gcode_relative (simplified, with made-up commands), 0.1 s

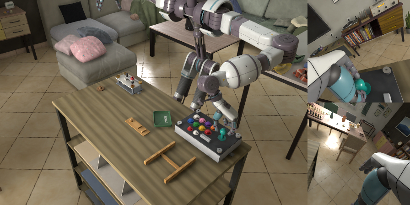R 420 -459 1312, -1 0 -100, 90 -44 -1, 119, tips 21 -14 152, 30 130 154, 6 130 155. L 527 680 1006, 0 0 -100, 39 -92 0, 23, tips 21 -28 153, 22 -88 155, 9 -54 92. Base. Camera 1390 1164 1862, -52 -61 -60, -76 65 0

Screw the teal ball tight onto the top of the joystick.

T2 G91 G1 X-0.3 Y-0.2 Z-0.1 A0.1 B0.0 C0.1 S22.9
